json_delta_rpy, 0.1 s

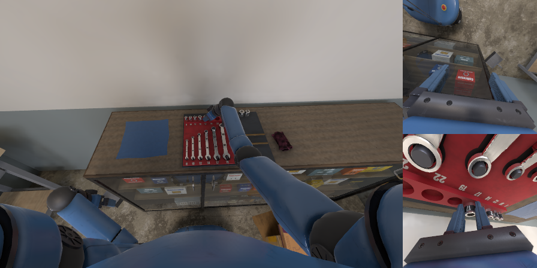R 760 -67 1046, 39 41 -82, -72 70 0, 26. L 278 449 1003, 12 0 -99, 0 100 0, 94. Base. Camera 105 -3 1743, 60 -3 -80, -5 -100 0

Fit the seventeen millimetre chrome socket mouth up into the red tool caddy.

{"right": {"grip": 0.43}}
